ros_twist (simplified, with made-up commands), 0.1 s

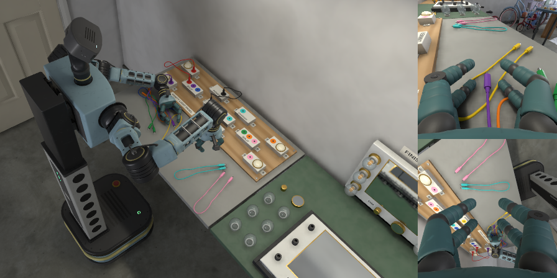R 309 -440 303, 5 13 -99, -92 40 0, 31, tips 19 -24 131, 19 24 131, -19 24 131, -19 -24 131. L 419 -72 28, -32 -91 -26, -94 33 1, 36, tips 19 26 131, 19 -26 131, -19 -26 131, -19 25 131. Base. Camera -333 -1087 1500, 44 44 -79, 77 -64 7

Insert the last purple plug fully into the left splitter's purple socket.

right_twist: {linear: {x: 0.000, y: 0.000, z: 0.000}, angular: {x: 0.00, y: 0.00, z: 0.00}}
right_gripper: {position: 0.031}
right_thumb: {thumb_x: 0.000, thumb_y: 0.000, thumb_z: 0.000}
right_index: {index_x: 0.000, index_y: 0.000, index_z: 0.000}
right_middle: {middle_x: 0.000, middle_y: 0.000, middle_z: 0.000}
right_ring: {ring_x: 0.000, ring_y: 0.000, ring_z: 0.000}
left_twist: {linear: {x: -0.002, y: 0.001, z: 0.021}, angular: {x: 0.00, y: 0.00, z: 0.00}}
left_gripper: {position: 0.034}
left_thumb: {thumb_x: 0.000, thumb_y: -0.030, thumb_z: 0.000}
left_index: {index_x: 0.000, index_y: 0.031, index_z: 0.000}
left_middle: {middle_x: 0.000, middle_y: 0.024, middle_z: 0.000}
left_ring: {ring_x: 0.000, ring_y: -0.021, ring_z: 0.005}
cmd_vel: {linear: {x: 0.000, y: 0.000}, angular: {z: 0.00}}
